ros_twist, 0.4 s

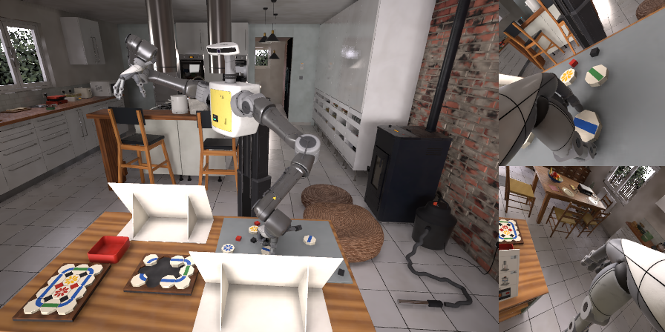R 549 -119 1444, 0 0 -100, 100 0 0, 104, tips 9 -10 133, 25 112 135, 7 113 135, -11 113 131. L 285 621 877, -1 -2 -100, 31 95 -2, 37, tips 13 -14 134, 16 -87 136, 7 -47 80, -11 -43 71. Base. Camera 893 1291 1609, -56 -74 -37, -80 60 1

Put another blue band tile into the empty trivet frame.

right_twist: {linear: {x: 0.000, y: 0.000, z: 0.000}, angular: {x: 0.00, y: 0.00, z: 0.00}}
right_gripper: {position: 0.104}
right_thumb: {thumb_x: 0.000, thumb_y: 0.000, thumb_z: 0.000}
right_index: {index_x: 0.000, index_y: 0.000, index_z: 0.000}
right_middle: {middle_x: 0.000, middle_y: 0.000, middle_z: 0.000}
right_ring: {ring_x: 0.000, ring_y: 0.000, ring_z: 0.000}
left_twist: {linear: {x: 0.000, y: 0.000, z: 0.000}, angular: {x: 0.00, y: 0.00, z: 0.00}}
left_gripper: {position: 0.016}
left_thumb: {thumb_x: 0.004, thumb_y: -0.017, thumb_z: -0.001}
left_index: {index_x: 0.001, index_y: 0.018, index_z: -0.001}
left_middle: {middle_x: 0.000, middle_y: 0.000, middle_z: 0.000}
left_ring: {ring_x: 0.000, ring_y: 0.000, ring_z: 0.000}
cmd_vel: {linear: {x: 0.000, y: 0.000}, angular: {z: 0.000}}
